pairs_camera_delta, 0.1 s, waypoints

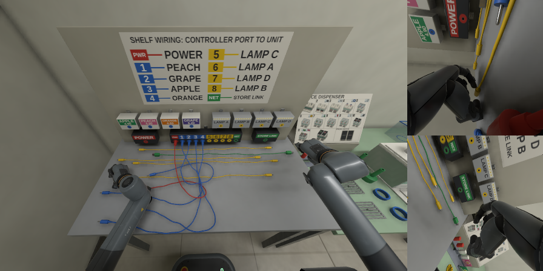R 454 87 590, 52 38 76, -24 -79 56, 16, tips 17 24 107, 26 68 109, 6 44 75, -13 41 67. L -429 207 654, -77 49 42, 26 83 -49, 16, tips 17 -24 108, 26 -68 109, 6 -44 75, -13 -41 67. Base. Camera 616, 0 -71 -70

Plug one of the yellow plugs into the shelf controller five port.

R: position x=-1 y=+0 z=+0 grip=+1 thumb thumb_x=+0 thumb_y=-1 thumb_z=+0 index index_x=+0 index_y=+0 index_z=+0 middle middle_x=+0 middle_y=+0 middle_z=+0 ring ring_x=+0 ring_y=+0 ring_z=+0 | L: position x=+5 y=+6 z=+4 grip=+1 thumb thumb_x=-1 thumb_y=+0 thumb_z=+0 index index_x=+0 index_y=+0 index_z=+0 middle middle_x=+0 middle_y=+0 middle_z=+0 ring ring_x=+0 ring_y=+0 ring_z=-1 | base forward=+0 left=+0 turn_left=+0.0
